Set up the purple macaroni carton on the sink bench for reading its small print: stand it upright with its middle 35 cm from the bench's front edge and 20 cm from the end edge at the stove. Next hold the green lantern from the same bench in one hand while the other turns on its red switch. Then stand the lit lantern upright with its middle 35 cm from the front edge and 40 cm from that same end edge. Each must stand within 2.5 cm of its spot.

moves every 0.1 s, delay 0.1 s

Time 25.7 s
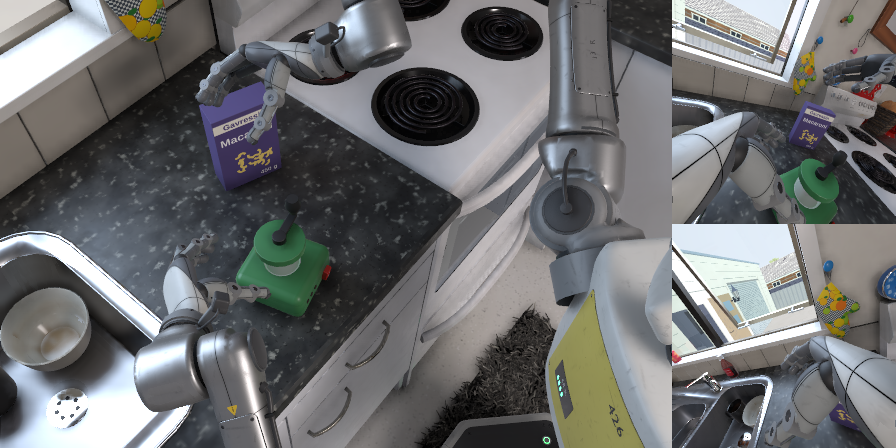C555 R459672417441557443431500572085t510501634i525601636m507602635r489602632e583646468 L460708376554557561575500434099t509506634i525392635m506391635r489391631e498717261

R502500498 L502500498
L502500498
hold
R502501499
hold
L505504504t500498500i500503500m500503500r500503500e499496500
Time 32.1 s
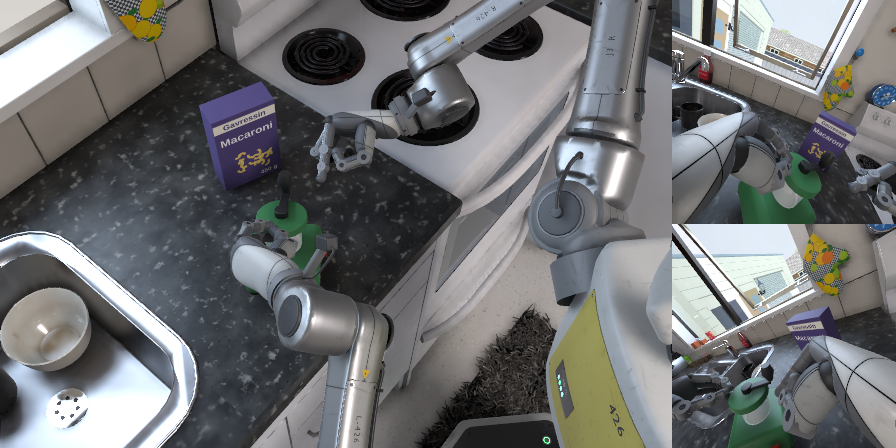C555 R490711421452544424416501554000t523548587i519551634m507547580r489543571e598635460 L474709392518557580597500478000t520445627i524436633m506443631r489428630e500723267

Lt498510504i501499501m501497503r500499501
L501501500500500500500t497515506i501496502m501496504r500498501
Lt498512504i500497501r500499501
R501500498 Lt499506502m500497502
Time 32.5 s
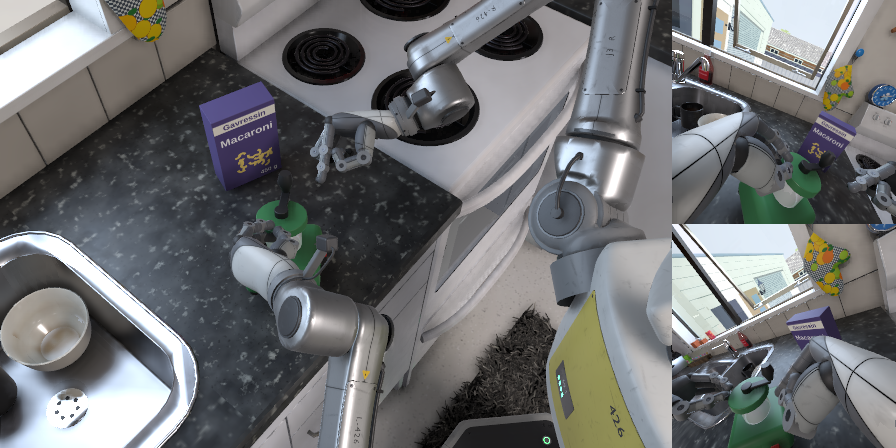C555 R490711421452544424416501554000t523548587i519551634m507547580r489543571e598635460 L474708391518557580597500478000t518454631i525435634m506443633r489428631e500723267

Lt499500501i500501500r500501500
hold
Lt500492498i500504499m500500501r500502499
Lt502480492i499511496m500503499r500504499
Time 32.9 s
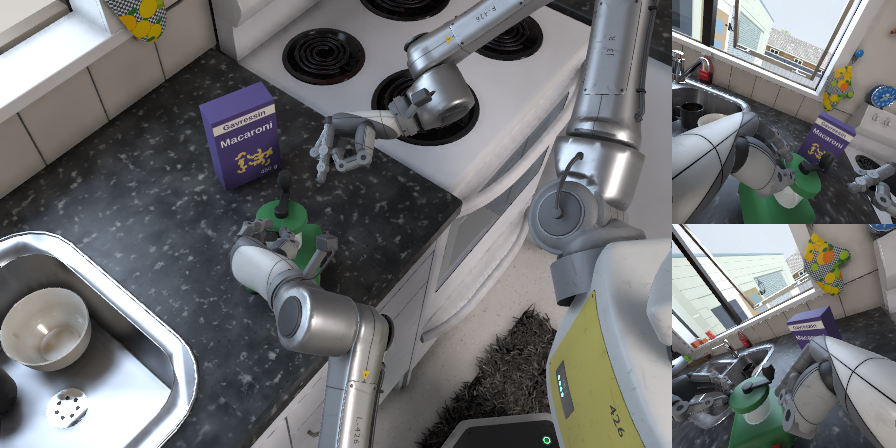C555 R490711421452544424416501554000t523548587i519551634m507547580r489543571e598635460 L474708391518557580597500478005t517460633i525434635m506443633r489428631e500723266

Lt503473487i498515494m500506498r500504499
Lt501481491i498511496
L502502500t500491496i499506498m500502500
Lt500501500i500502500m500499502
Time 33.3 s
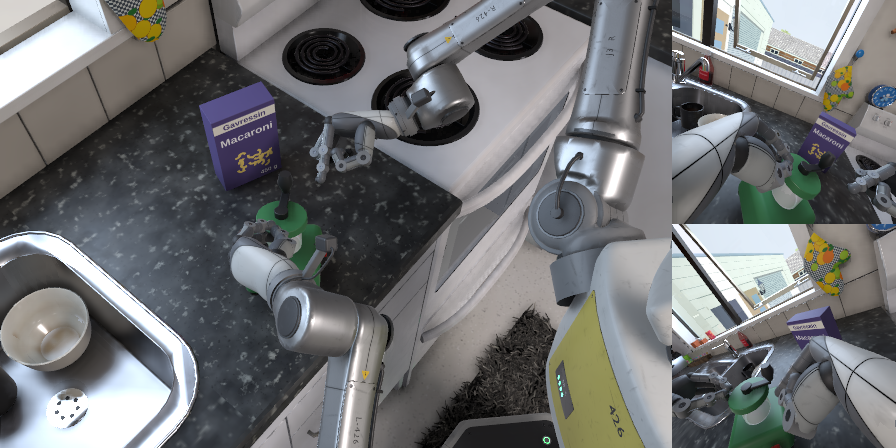C555 R490711421452544424416501554000t523548587i519551634m507547580r489543571e598635460 L473708391518557580598500478000t519448630i524439633m506447632r489432630e500723266

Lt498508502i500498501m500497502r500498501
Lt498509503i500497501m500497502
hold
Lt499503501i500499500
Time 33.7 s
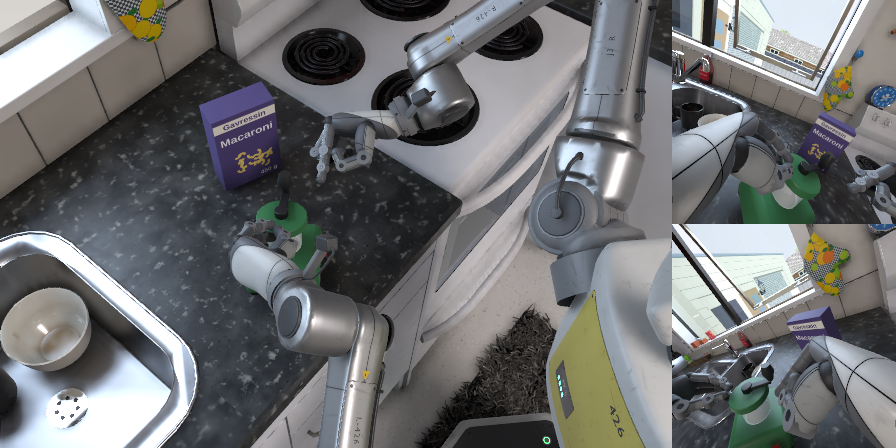C555 R490711421452544424416501554000t523548587i519551634m507547580r489543571e598635460 L474708391518557580598500478000t518453631i524437635m506446633r489431631e500723266

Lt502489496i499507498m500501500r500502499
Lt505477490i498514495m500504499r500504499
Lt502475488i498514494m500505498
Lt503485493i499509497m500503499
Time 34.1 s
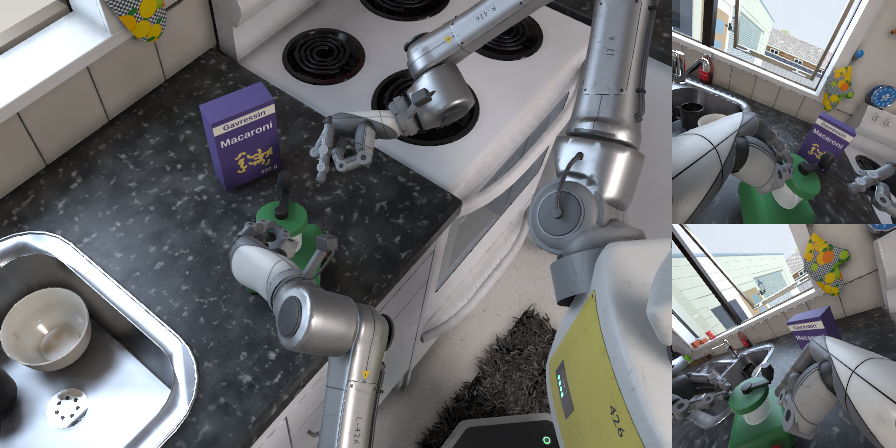C555 R490711421452544424416501554000t523548587i519551634m507547580r489543571e598635460 L474708391518557580598500478000t519450630i524440634m506447633r489433630e500723266

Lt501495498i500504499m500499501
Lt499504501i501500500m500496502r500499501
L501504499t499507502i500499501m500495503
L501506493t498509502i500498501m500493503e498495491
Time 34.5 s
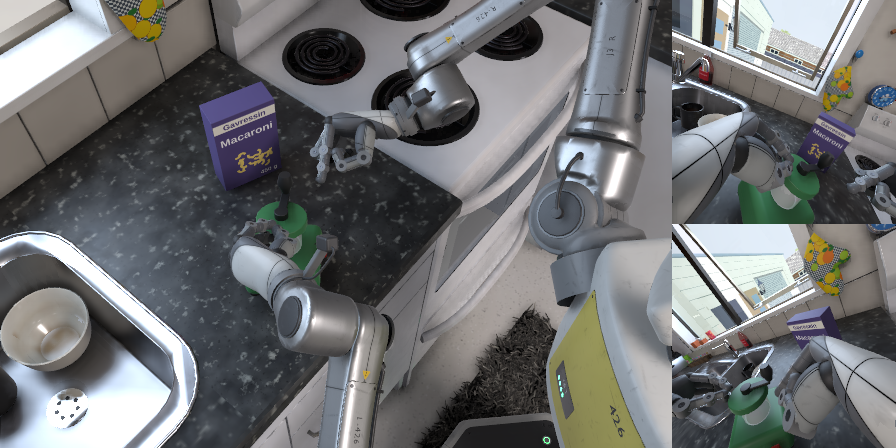C555 R490711421452544424416501554000t523548587i519551634m507547580r489543571e598635460 L474708391518557580597500478000t519449630i525438634m506449632r489434630e500723266

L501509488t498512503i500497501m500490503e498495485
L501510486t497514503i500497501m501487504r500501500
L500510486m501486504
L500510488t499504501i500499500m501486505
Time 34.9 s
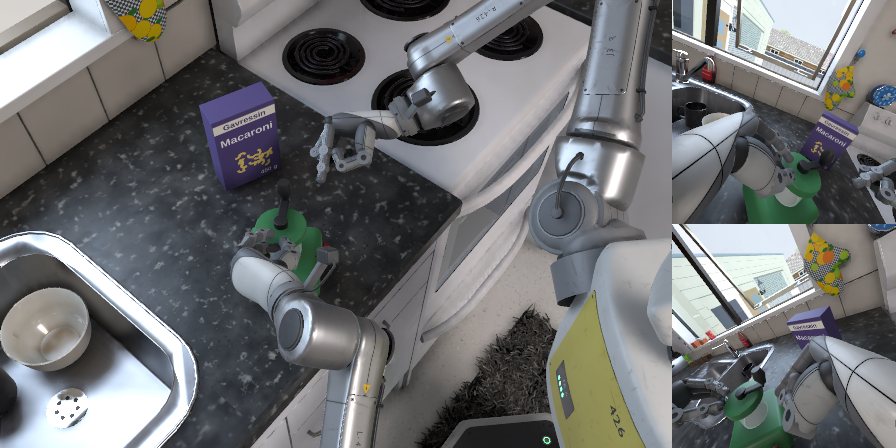C555 R490711420452544424416501554000t523548587i519551634m507547580r489543571e598635460 L474710387518557580598501478005t517462633i525435636m506445632r489434631e500722261

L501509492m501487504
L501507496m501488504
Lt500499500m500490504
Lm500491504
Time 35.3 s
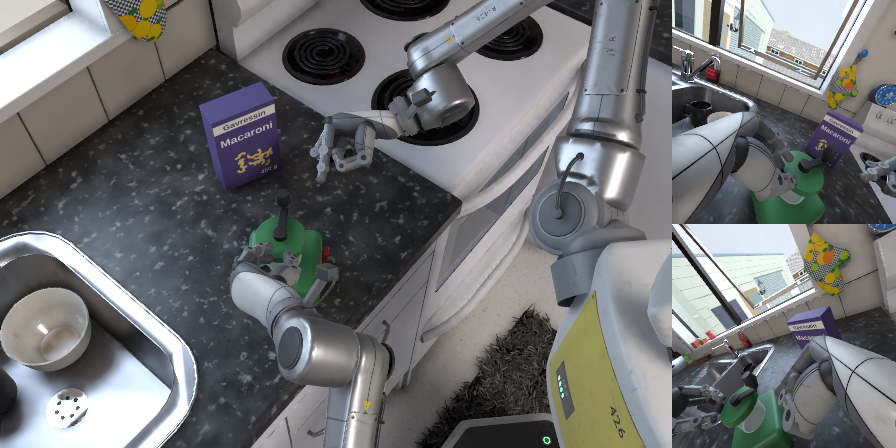C555 R490711421452544424416501554000t523548587i519551634m507547580r489543571e598635460 L474712383518557580598501478015t516466634i525434636m507436634r489434631e501724257

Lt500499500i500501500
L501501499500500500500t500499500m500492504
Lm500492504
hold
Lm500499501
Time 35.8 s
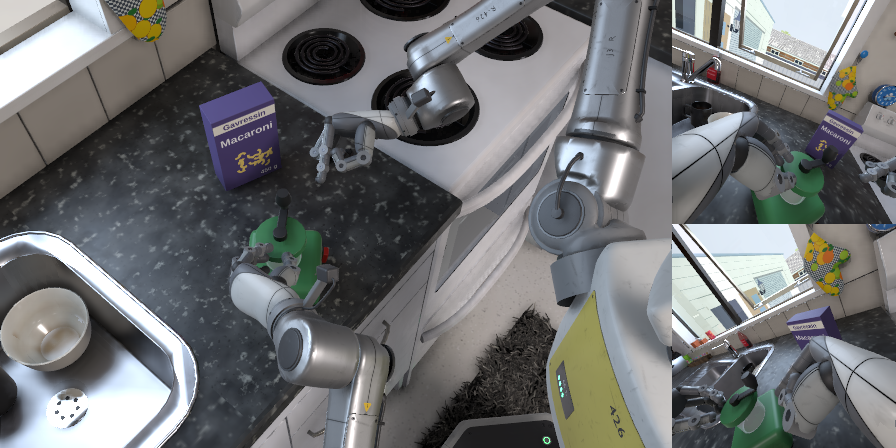C555 R490711421452544424416501554000t523548587i519551634m507547580r489543571e598635460 L474711383518556581598501478016t516464634i525435636m507429637r489434631e501724257

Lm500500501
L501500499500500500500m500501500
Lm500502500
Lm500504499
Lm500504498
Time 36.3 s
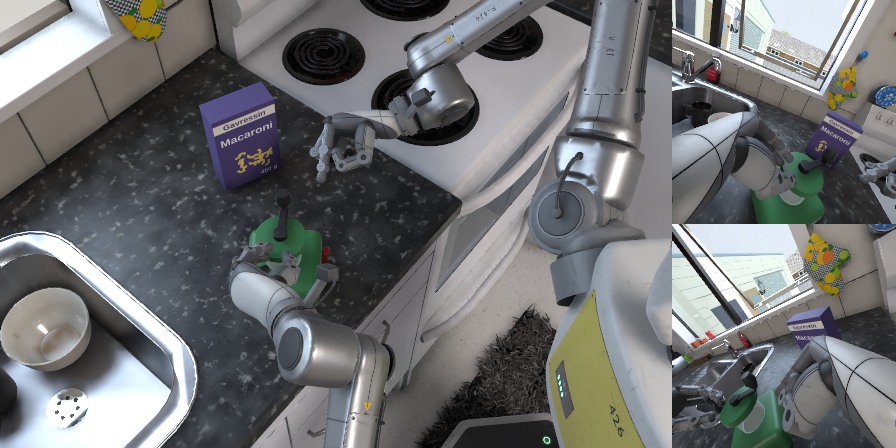C555 R490711421452544424416501554000t523548587i519551634m507547580r489543571e598635460 L474711383518556581598501478015t516464634i525435636m507430637r489434631e501724257

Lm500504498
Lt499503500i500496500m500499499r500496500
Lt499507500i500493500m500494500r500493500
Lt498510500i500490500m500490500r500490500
